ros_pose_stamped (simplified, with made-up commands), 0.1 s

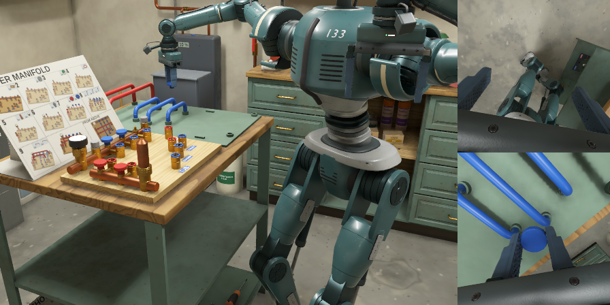R 149 -708 990, -1 0 -100, -6 -100 0, 32. L 270 309 1186, 0 1 -100, 58 -82 0, 110. Base. Camera 968 781 1399, -55 -74 -39, -81 59 0
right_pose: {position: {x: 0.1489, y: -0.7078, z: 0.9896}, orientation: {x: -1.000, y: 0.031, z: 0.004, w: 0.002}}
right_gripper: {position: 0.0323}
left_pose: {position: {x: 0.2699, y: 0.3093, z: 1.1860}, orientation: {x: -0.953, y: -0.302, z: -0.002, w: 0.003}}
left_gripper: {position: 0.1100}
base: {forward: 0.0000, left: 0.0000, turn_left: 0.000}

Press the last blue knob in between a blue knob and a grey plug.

right_pose: {position: {x: 0.1898, y: -0.6746, z: 0.9896}, orientation: {x: -0.998, y: 0.057, z: -0.001, w: 0.002}}
right_gripper: {position: 0.0221}
left_pose: {position: {x: 0.2699, y: 0.3092, z: 1.1862}, orientation: {x: -0.953, y: -0.302, z: -0.002, w: 0.002}}
base: {forward: 0.0001, left: 0.0001, turn_left: 0.000}
